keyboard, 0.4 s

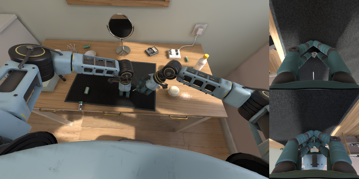R 33 543 313, -57 82 5, -10 -1 -100, 0, tips 19 -7 131, 19 6 130, -19 8 131, -19 -8 131. L -59 598 322, -8 100 2, 9 -1 100, 0, tips 19 4 132, 19 -8 133, -19 -16 131, -19 17 131. Base. Head 6 60. Camera 618, 0 87 49, 100 0 0

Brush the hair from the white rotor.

R> a11 f9 w2
